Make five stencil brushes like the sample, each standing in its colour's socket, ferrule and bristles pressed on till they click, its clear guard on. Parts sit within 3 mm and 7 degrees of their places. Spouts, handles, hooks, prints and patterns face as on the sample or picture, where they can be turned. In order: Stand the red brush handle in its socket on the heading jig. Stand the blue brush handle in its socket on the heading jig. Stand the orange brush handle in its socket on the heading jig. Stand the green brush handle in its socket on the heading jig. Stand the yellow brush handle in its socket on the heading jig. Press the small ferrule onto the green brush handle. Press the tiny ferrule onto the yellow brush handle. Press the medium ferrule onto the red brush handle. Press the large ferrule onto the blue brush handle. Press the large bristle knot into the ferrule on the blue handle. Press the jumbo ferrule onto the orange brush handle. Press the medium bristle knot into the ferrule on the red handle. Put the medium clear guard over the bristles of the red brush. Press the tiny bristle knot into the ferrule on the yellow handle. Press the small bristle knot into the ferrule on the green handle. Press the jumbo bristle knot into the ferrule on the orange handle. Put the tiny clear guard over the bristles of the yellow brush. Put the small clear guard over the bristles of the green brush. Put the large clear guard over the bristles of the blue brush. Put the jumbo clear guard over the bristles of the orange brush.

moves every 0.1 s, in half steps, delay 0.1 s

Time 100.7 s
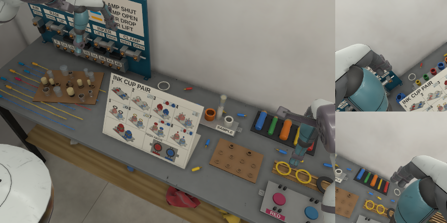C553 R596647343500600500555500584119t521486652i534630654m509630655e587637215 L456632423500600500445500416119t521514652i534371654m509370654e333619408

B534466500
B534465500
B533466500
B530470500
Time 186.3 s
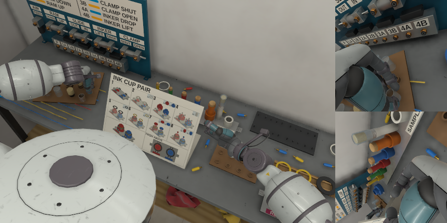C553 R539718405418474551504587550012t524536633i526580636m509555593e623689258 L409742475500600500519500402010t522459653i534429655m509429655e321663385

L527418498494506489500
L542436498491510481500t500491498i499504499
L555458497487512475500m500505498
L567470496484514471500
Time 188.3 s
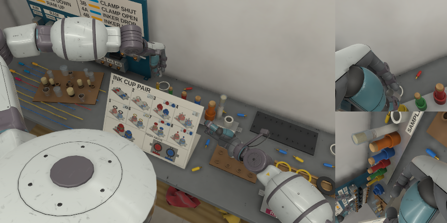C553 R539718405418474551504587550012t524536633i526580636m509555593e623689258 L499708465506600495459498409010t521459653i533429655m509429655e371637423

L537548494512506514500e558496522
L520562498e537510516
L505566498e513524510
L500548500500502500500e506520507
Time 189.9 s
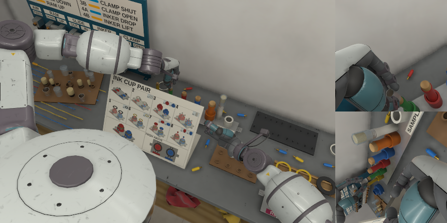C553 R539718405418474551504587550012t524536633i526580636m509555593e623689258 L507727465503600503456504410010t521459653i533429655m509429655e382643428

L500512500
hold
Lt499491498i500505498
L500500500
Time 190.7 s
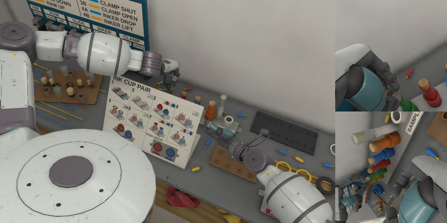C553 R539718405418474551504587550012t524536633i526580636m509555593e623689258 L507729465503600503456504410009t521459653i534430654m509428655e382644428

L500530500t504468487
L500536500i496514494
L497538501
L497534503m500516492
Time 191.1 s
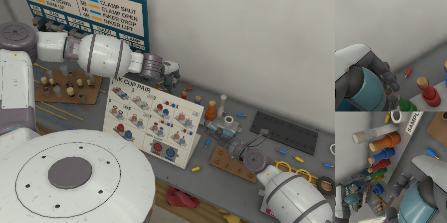C553 R538718404418474551504586550012t524536633i526580636m509555593e623689258 L507732465504600504456506410006t520456652i533431654m507429654e383645429

R501504507500500500500 L498518504
L498502504
R502500505 L498494504
L497488501
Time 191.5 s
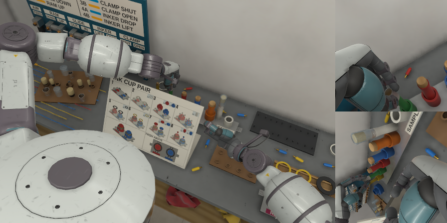C553 R539719405418474551504587550012t524536633i526580636m509555593e623689258 L507731465503600503456504410006t520456652i533431654m507429654e383645428

L498488499
hold
hold
hold
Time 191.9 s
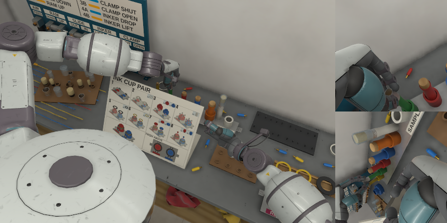C553 R539718405418474551504586550012t524536633i526580636m509555593e623689258 L507730465503600503456504410006t520456652i533431654m507429654e382644428

hold
hold
L500506500
L500512500
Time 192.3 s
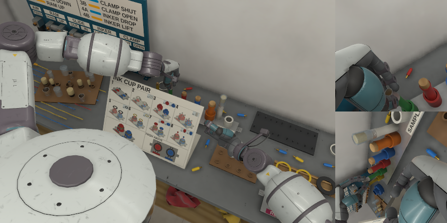C553 R539718405418474551504586550012t524536633i526580636m509555593e623689258 L507730465503600503456504410006t520456652i533430654m507429654e382644428

L500512500e502498501
hold
hold
Lt503477492i498511496m501513495
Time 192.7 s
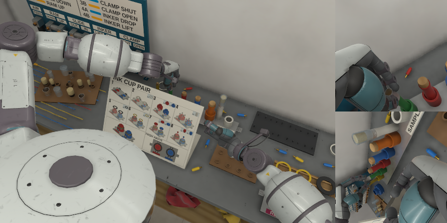C553 R539718405418474551504586550012t524536633i526580636m509555593e623689258 L507731465503600503456504410006t520456652i533430654m507429654e383644428

Lt501492498i499504499m501504499
Lt500501500i500499500m499500500
Lm499500500
Lm499499499
Lt500500499i500499500
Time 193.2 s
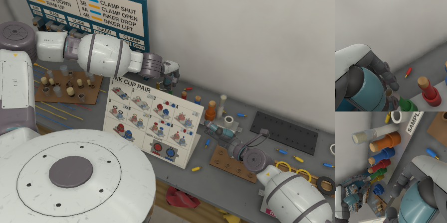C553 R539718405418474551504586550012t524536633i526580636m509555593e623689258 L507731465503600503456504410011t520459652i533429654m506427654e383644428

Lt500502500i500497500m500497500
Lt500506500i500492500m501493500
Lt501506501i500491500m502492500
Lt501503501i500495500m502496500
L500496500
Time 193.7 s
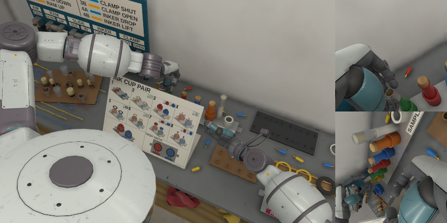C553 R539718405418474551504586550012t524536633i526580636m509555593e623689258 L507732465503600503456504410024t521464653i533420654m507420654e383644428

L500484500m501501500
L500466500
L500444500
L496430498e488470493
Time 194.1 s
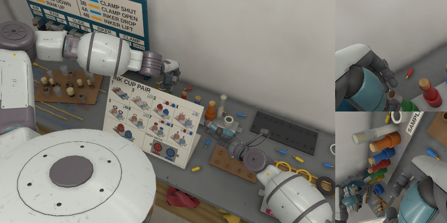C553 R539718405418474551504586550012t524536633i526580636m509555593e623689258 L507725465503600503456504410024t521464653i533420654m509420654e382642428

L480426502500496500500e476468485
L460436507500490500500e462476482
L438462513500484500500e450490479
L421488517497480501500
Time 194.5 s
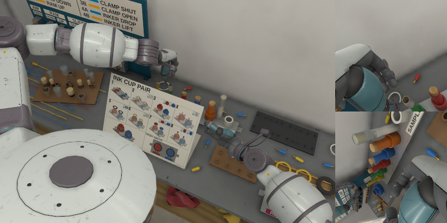C553 R539718405418474551504586550012t524536633i526580636m509555593e623689258 L501713466503600504461505408024t521464653i533420654m509420654e374637424

L405508519497478501500
L396514521497476501500
L389520521499474502500e426520465
L389518523499474502500
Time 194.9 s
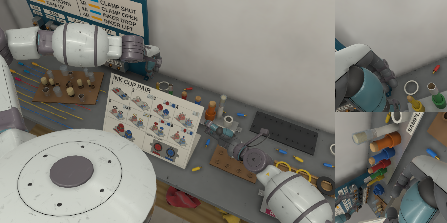C553 R539718405418474551504586550012t524536633i526580636m509555593e623689258 L481714470503600502476503403024t521464653i533420654m509420654e359642418

L389516521499474502500
L389518521497474501500
L389518523499472502500e438526457
L389518523499472502500e442524456
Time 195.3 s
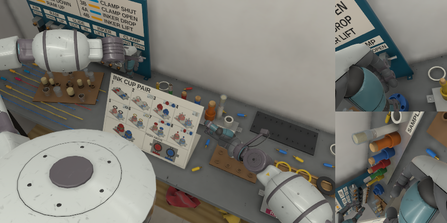C553 R539718405418474551504586550012t524536633i526580636m509555593e623689258 L455718475502600502498502400024t521464653i533420654m509420654e345648409

L391518521499474502500e444526457
L389518521499474502500e447530456
L389516523499474502500e450528455
L389518523497474501500
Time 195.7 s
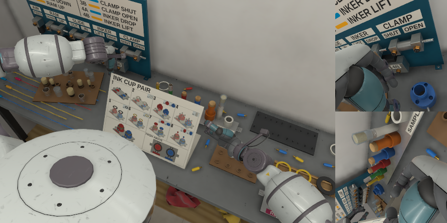C553 R539718405418474551504586550012t524536633i526580636m509555593e623689258 L435721479501600502514502401024t521464653i533420654m509420654e333654399

L389518521497474501500
L389518521499472502500
L389518521499472502500
L389518521499474502500
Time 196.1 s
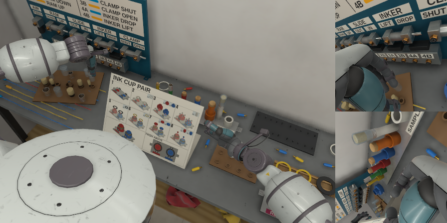C553 R539718405418474551504586550012t524536633i526580636m509555593e623689258 L412725483501600501533500406024t521464653i533420654m509420654e325660390

L391516521499474502500
L396518521499476502500
L405530519499478502500
L419542516499480502500
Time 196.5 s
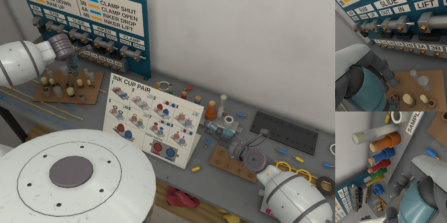C553 R539718405418474551504586550012t524536633i526580636m509555593e623689258 L389729487501600500550499413024t521464653i533420654m509420654e319664383

L443560511499486502500
L469568507502492501500
L488560503
L497542501
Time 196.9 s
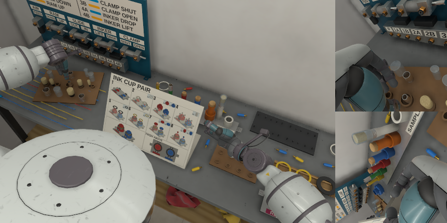C553 R539718405418474551504586550012t524536633i526580636m509555593e623689258 L379741489500600499557499418024t521464653i533420654m509420654e319664382

L500520500
hold
hold
L503504508t500499500m500501500
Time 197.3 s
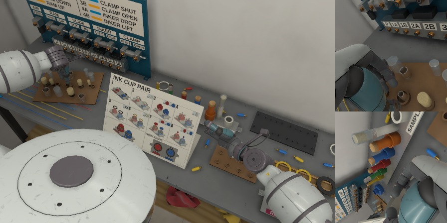C553 R539718405418474551504586550012t524536633i526580636m509555593e623689258 L379745489500600500557500418024t521464653i533420654m509420654e319664382

L505510515t500498499i500499500m501500500
L505518515t501495499i500501500m500502500
L502526510t500499500m500501500
L500532504t500499500i500499500
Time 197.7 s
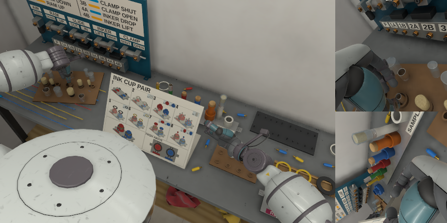C553 R539718405418474551504586550012t524536633i526580636m509555593e623689258 L379748492500600500557500418020t522461652i533420654m509421654e321663385

L500534500t500496499i500501500m500502499
L500530500t500501501m500500501
L500524500t500499500i500500501m500501500
L502512501500500500500t500503501i500500501m500499501
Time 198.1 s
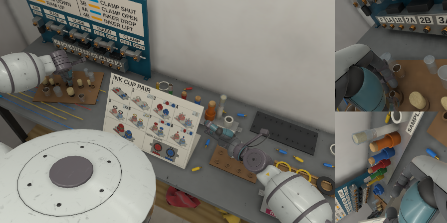C553 R539718405418474551504586550012t524536633i526580636m509555593e623689258 L379755492500600500557500418018t521460653i533421654m509422654e322663387

Lm500499500
hold
hold
Lt500497500i500505500m500504500
Lt500495500i500506500m500505500
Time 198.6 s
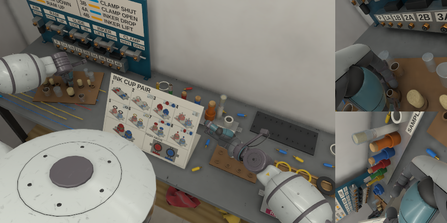C553 R539718405418474551504586550012t524536633i526580636m509555593e623689258 L379755492500600500557500418020t521462653i533421655m509421654e323663387

Lt500495500i500507499m500505500
Lt500495500i500507499m500505500
Lt500496500i500506500m500505500
Lt500501500i500502500m500505500
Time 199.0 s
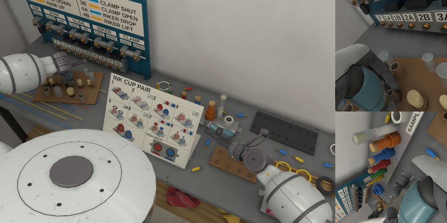C553 R539718405418474551504586550012t524536633i526580636m509555593e623689258 L379755492500600500557500418007t522457654i534430655m509428655e323663387

Lt500497499m500501499
Lt501492497i499501498m500501498
Lt501490497i499502499m500502498
Lt500493498
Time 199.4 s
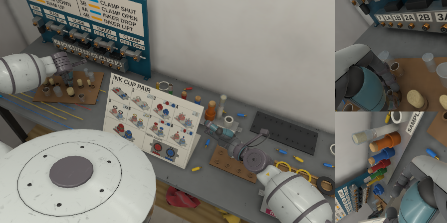C553 R539718405418474551504586550012t524536633i526580636m509555593e623689258 L379755492500600500557500418006t522455653i533430654m509428654e323663387

L500492500
L500476500
L500454500
L498430499
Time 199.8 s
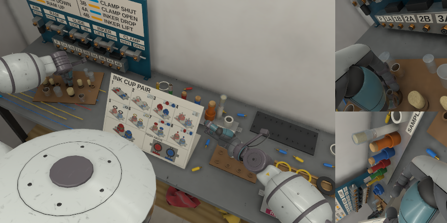C553 R539718405418474551504586550012t524536633i526580636m509555593e623689258 L379751492500600500557500418006t522455653i533430655m509428654e322663386

L505414498500502500500
L518410494500506500500i500504499
L540420493499512502500t500493498m499504498
L563438490497520501500t500492498i499504498
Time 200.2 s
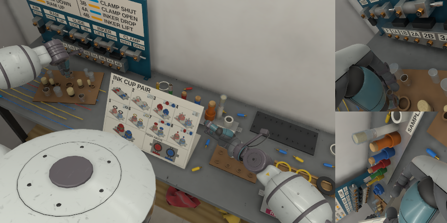C553 R539718405418474551504586550012t524536633i526580636m509555593e623689258 L382735491500600500555500416005t522455653i534430655m509428654e320663384

L584456486497526501500
L598468483500530500500m500504499
L607474482500534500500
L608476480500534500500
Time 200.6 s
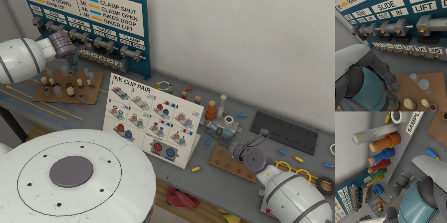C553 R539718405418474551504586550012t524536633i526580636m509555593e623689258 L400726488499600500538500407005t521455653i533430654m509429654e323661388

L611474479500534500500
L611474479499536497500e530478537
Re498498499 L613476480499536497500e534472538
L612474482501536498500
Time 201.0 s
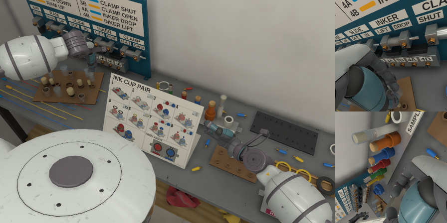C553 R539718405418474551504586550012t524536633i526580636m509555593e623688258 L426719484500600500510500400005t521455653i533430654m509429655e330656396

L611478479500534500500
L610472481498534499500
Re502498501 L611474479498534499500e548472542
L611474479501536498500e550470541
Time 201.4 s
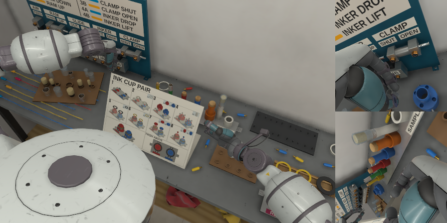C553 R539718405418474551504586550012t524536633i526580636m509555593e623689258 L446715480499600499488499401005t521455653i533430654m509429655e340652405

L611472479501536498500e555472538
L610474481499534497500e559474540
L605476481499532497500e560472538
L598480483501532498500
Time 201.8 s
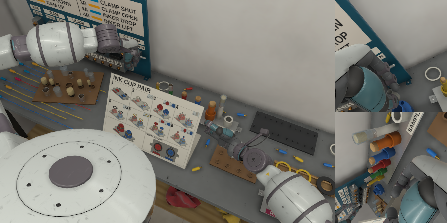C553 R539718405418474551504586550012t524536633i526580636m509555593e623689258 L472709475499600500461499408005t521455653i533430654m509429655e352646414

L587492484501528498500
L573518487500522500500
L551542491500516500500
L526562496
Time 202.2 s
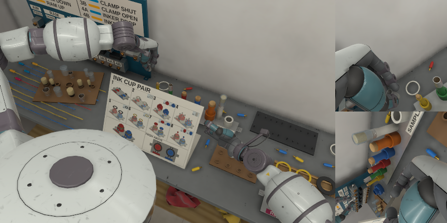C553 R539718405418474551504586550012t524536633i526580636m509555593e623689258 L487712473499600500446499416005t521455653i533430654m509429655e362645420

L507566499499504497500e508514506
L500552500e499512502
L499528502501500498500
hold
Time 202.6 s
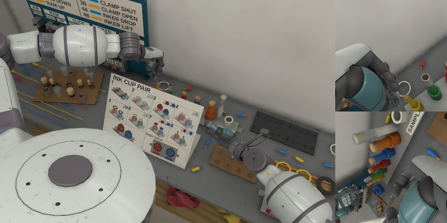C553 R538719405418474551504587550012t524536633i526580636m509555593e623689258 L488723472499600499444499417005t521455653i533430654m509429655e364648421

L502498501
hold
L498502499
hold
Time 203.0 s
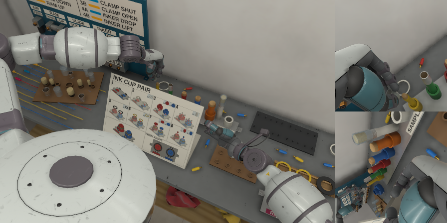C553 R539718405418474551504586550012t524536633i526580636m509555593e623689258 L488723472500600500445500417005t521455653i533430654m509429655e364648421

L500500500
L508506497502500501500m500505498
L515514495506500500500
L518516494508500501500
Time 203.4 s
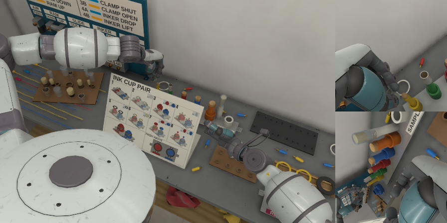C553 R538718405418474551504586550012t524536633i526580636m509555593e623689258 L489724472499600501445500417005t521455653i533430654m509429654e365648422

L515514495508500501500
L510514498
L503514499
L500512500
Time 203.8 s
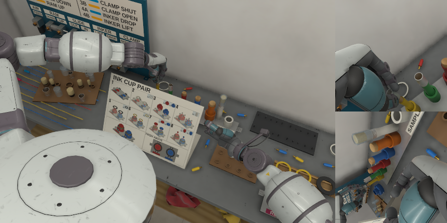C553 R539718405418474551504586550012t524536633i526580636m509555593e623689258 L492727472499600505445504417005t521455653i533430654m509429654e367649423

L500512500
L500508500
hold
hold
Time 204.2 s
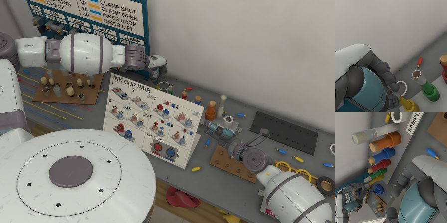C553 R539718405418474551504586550012t524536633i526580636m509555593e623689258 L492729472499600505445504417005t521455653i533430654m509429654e367650423

L500508500t501489497i499505499m499506497
L500520500t502481493i499509497m499510495
L500532500t503475490i498512495m499513493e509502504
L500536500t502475490e509504504
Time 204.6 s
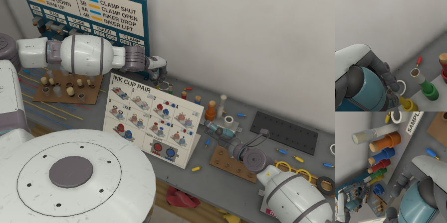C553 R538718404418474551504586550012t524536633i526580636m509555593e623689258 L492731472499600506445504417002t522453652i534431654m509430654e368650423

L498536499i497512496m499513494e507510503
L497530501t503476490m499512495
L497514501
L497500501
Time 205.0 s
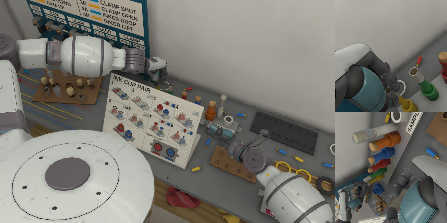C553 R539718404418474551504586550012t524536633i526580636m509555593e623689258 L492732471499600506445505417001t522452652i534431655m508430654e368650423

L499490502
L499486502
L500486500
hold
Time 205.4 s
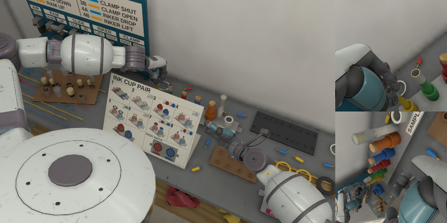C553 R539718405418474551504586550012t524536633i526580636m509555593e623688258 L492730472499600505445504417001t522452652i534431655m508430654e367650423

hold
hold
L500508500
L498512499
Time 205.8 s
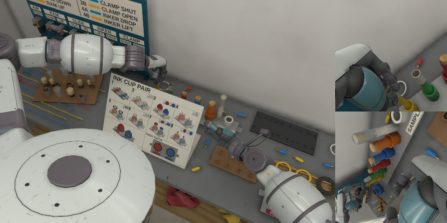C553 R539718405418474551504586550012t524536633i526580636m509555593e623688258 L492730472499600505445504417001t522452652i534431655m508430654e367650423

L498510499
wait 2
Lt502482493i497510496m500509495
Lt501494498i499503499m500503499
Lt500501500i500499500m500499500
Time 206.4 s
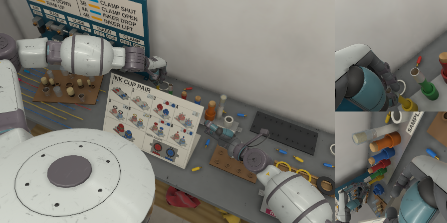C553 R539718405418474551504586550012t524536633i526580636m509555593e623688258 L491731472499600505445504417001t522452652i534430655m508430654e367651423

hold
Li500499500m500499500
Lt500500499m500499500
Lt500503500i500497500m500497500
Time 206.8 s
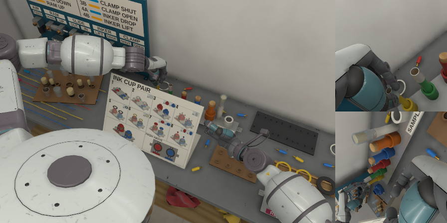C553 R539718405418474551504586550012t524536633i526580636m509555593e623688258 L491731472499600505445504417006t522454652i535428655m508428654e367651423

Lt500507500i500493499m500494499
Lt500507501i499493499m501493500
Lt500504501i499496500m501496500
L500498500t500502501i499500501m501500501
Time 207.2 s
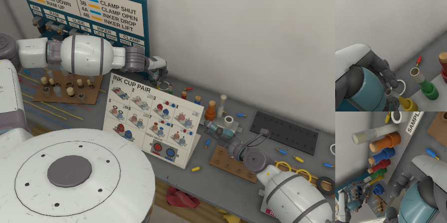C553 R539718405418474551504586550012t524536633i526580636m509555593e623688258 L491731472499600505445504417020t521461653i534421654m509421654e367651423

L500486500
L500472500i500501500m500501500
L501468503498500499500
L500474504496500500500e498484499
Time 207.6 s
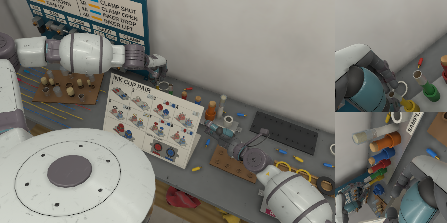C553 R539718405418474551504586550012t524536633i526580636m509555593e623688258 L492727472499600505445503417019t521462653i534423655m509422654e367649423

L501484509494500500500e500488500
L502490512492500499500e500494500
Le500496500
hold
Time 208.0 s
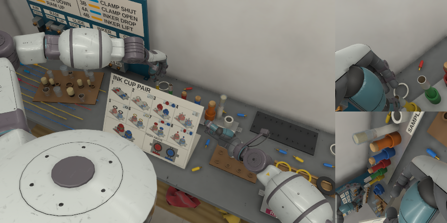C553 R539718405418474551504586550012t524536633i526580636m509555593e624689258 L492724473500600500445500417019t521462653i534422655m509422654e367647423

L498506499
L499496502500500500500
hold
hold
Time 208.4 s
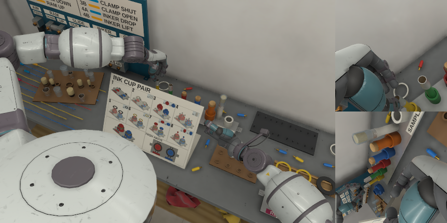C553 R539718405418474551504586550012t524536633i526580636m509555593e624689258 L492724473500600500445500417019t521462653i534422655m509422654e367648423

L502502501t500499500i500502500m500501500
L502504501t500495500i500505500m500505500
Li500505500
L500504500t500496500i500506500m500505500
L500506500t500496500i500506500m500505500
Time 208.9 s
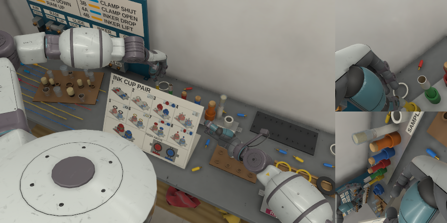C553 R539718405418474551504586550012t524536633i526580636m509555593e624689258 L492725473499600500445500417009t522457653i534428655m509427654e367648423

L500508500t500496500i500506500m500505500
L500510500t500496500i500506500m500505500
L500516500t500496500m500505500
L500526500t500496500
